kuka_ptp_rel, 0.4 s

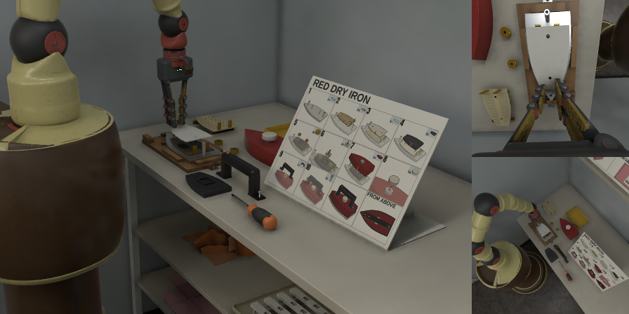R joints -7 6 42 107 0 24 -74, 462 58 86, 1 0 -100, -99 16 -1, 21. Torso joints 252. Base. Camera -667 -1412 701, 63 68 -37, 74 -68 1

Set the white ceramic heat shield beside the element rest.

PTP_REL {A1 -0.09, A2 -0.24, A3 -0.14, A4 0.12, A5 -0.01, A6 0.27, A7 0.10}
GRIP(0.0)
